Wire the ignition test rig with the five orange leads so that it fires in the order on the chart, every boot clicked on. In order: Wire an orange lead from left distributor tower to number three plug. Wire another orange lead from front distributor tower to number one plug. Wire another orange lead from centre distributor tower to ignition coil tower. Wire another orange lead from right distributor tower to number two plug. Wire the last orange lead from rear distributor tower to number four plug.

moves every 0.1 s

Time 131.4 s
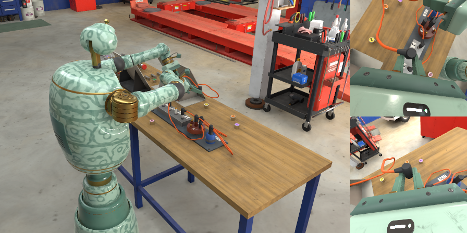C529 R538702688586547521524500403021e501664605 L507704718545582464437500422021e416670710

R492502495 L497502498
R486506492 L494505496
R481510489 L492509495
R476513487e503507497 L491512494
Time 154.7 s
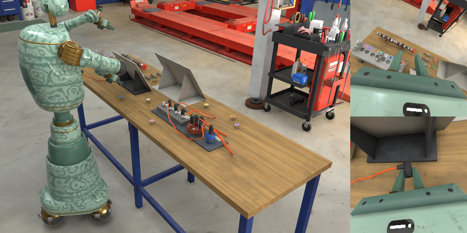C529 R404740806547571553574500433021e418678721 L381663881551557564578500437034e285657849

R525492471
R528497468500501500500
R529500467
R529500467500501500500
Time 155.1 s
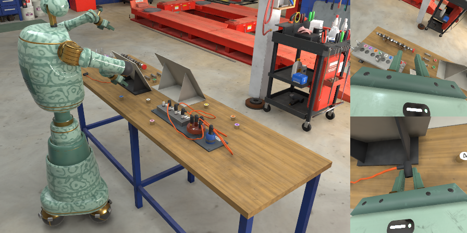C529 R416738793547571553574501432021e429675708 L381663881552557564578500437034e285657849

R529500467
R529500467500501500500
R529500467
R529500467500501500500
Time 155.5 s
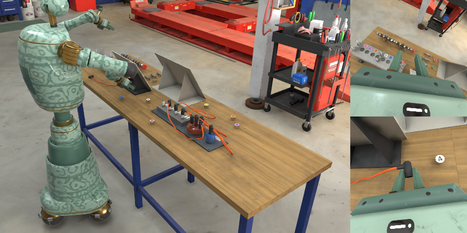C529 R429738778548571552573501432021e437671692 L381663881552557564578500437034e285657849

R529500467e511486465
R528502468
R528505469
R527511469500501501500
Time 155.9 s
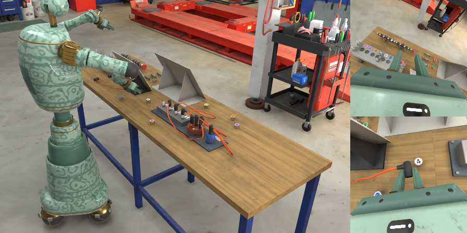C529 R442739764548571552573501431021e441666676 L381663881552557564578500437034e285657849

R526515470
R524519472
R522522475
R516523481
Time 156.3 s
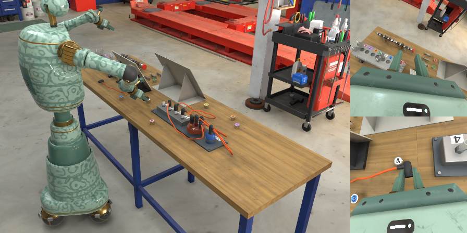C529 R452746753548571551572501431021e440667665 L381663881551557564578500437034e285657849

R510523487
R505520494
R501516498501501500500
R500510499
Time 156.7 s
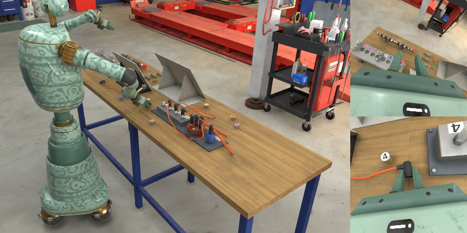C529 R456757748548571552572502430021e438671665 L381663881551557564578500437034e285657849

R500504500
hold
hold
hold
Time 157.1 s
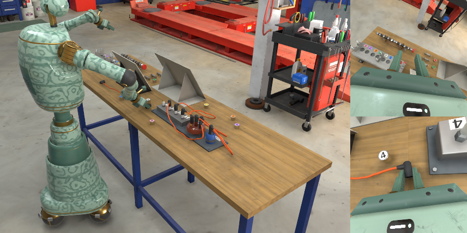C529 R456758748548571552572502430021e438672665 L381663881551557564578500437034e285657849

R499499500500500500522 L499500499499499499509
L498501498498498498500
R500498499 L496503495494494494500
R499497498 L494505492490490489500
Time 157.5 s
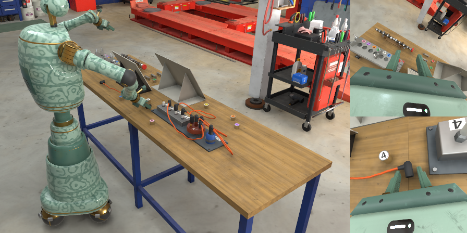C529 R456757748548571552572502430043e438672665 L380664880551558563582490443043e284657849

R496493496 L492508490486486485500
R494488493e502491493 L491510488484483482500
R492482491 L491513487483482481500
R491477491 L490515487482482482500
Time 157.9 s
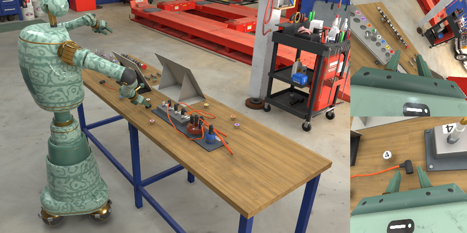C529 R453751745548571552572502430043e438669661 L376669875551560562585456472043e280658848

R491472491499499500500 L490516487482482482500
R492469492498500501500 L491518487482481482500
R496472496493500506500 L490520487482481482500
R501477501487500512500 L490521487483481482500
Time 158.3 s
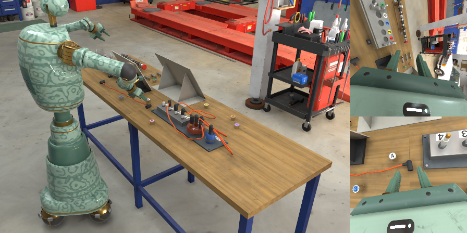C529 R450739742544577546572501430043e440660656 L372678869551562560572431511043e275660847

R505484506482499517500 L491522488483481482500
R507491508478499520500 L491523488482481482500
R509493509477500521500e507469547 L491524488482481483500
R510493510477501522500e503485546 L491525488483481484500
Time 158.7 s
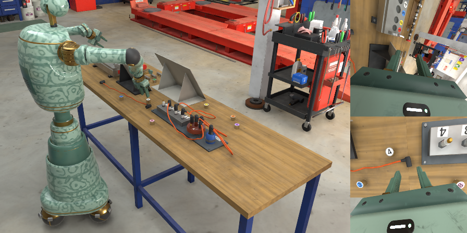C529 R454735745518597518571499430043e444645671 L368688863550564558543423548043e270661845

R509495511477500523500e499499551 L491527487483481484500
R508498511477499523500 L491528487483481483500
R507501510479499520500 L491529489484481484500
R505504509482500517500 L491530489484481485500
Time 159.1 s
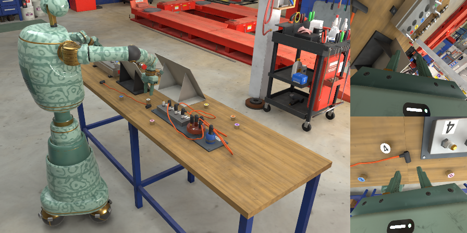C529 R458735749486598485572500431043e441648694 L364701858550566556506433574043e266664843

R503507507487500512500e482529544 L491531488484481484500
R502511504493500507500e484527529 L491533487483480484500
R501511500497500503500e490517516 L490534486483480484500
R501506499e497507507 L489535486483480484500
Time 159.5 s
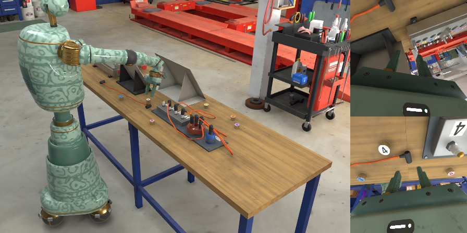C529 R458739751476594476572500431043e435659708 L361714853549568554472454584043e263669840

L489537486483479484500
R500500500 L489539486483479484500
L490540487484481485500
L491538489486483487500
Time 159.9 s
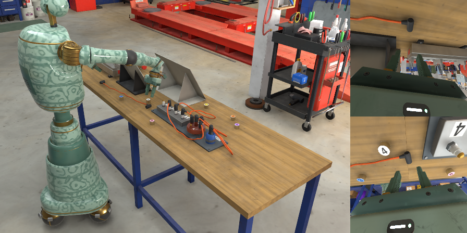C529 R458739751477594476572500431043e435659709 L356733847549570551435490576043e260677834

L494533492490487491500
L497525495495493495500
L498515498
L499506499
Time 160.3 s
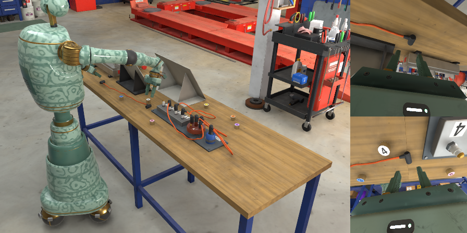C529 R458739751477594476572500431043e435659709 L354743845549570551428500569043e259684830

L499502500
hold
L500500500
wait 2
R500503499 L501501501
